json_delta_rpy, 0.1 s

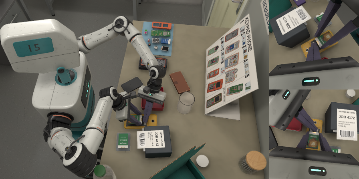R 398 -119 45, 47 -1 -88, -1 -100 0, 45. L 435 -115 25, -20 -55 -81, -93 37 -2, 0. Base. Camera 418 -576 1053, -4 53 -85, 100 2 -3

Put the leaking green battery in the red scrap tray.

{"right": {"position": {"x": 0.0, "y": -0.1, "z": 0.3}, "grip": 0.27}, "left": {"position": {"x": 0.3, "y": 0.5, "z": 6.0}, "grip": 0.04}}
